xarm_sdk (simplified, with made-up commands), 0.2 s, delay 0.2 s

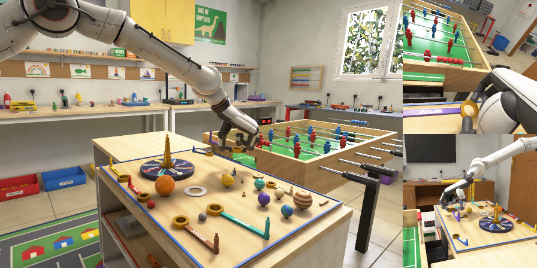R 884 -55 853, 9 20 -98, 89 -46 -1, 19, tips 25 39 154, 24 96 156, 9 62 94, -14 58 84, -30 58 76. Base. Camera 292 -677 1101, 56 80 -21, 82 -57 2
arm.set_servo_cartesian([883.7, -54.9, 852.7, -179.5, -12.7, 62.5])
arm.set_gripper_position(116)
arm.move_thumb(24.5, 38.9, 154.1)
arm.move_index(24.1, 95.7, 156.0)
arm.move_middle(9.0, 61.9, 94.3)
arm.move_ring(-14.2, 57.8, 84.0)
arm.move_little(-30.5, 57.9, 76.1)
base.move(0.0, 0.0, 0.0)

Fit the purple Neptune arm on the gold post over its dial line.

arm.set_servo_cartesian([825.8, -27.3, 888.7, -173.6, -12.3, 38.2])
arm.set_gripper_position(25)
arm.move_thumb(26.1, 58.3, 146.8)
arm.move_index(28.0, 76.4, 147.7)
arm.move_middle(9.0, 63.6, 89.3)
arm.move_ring(-14.5, 59.5, 80.4)
arm.move_little(-30.5, 58.8, 73.1)
base.move(0.1, -0.1, 0.0)
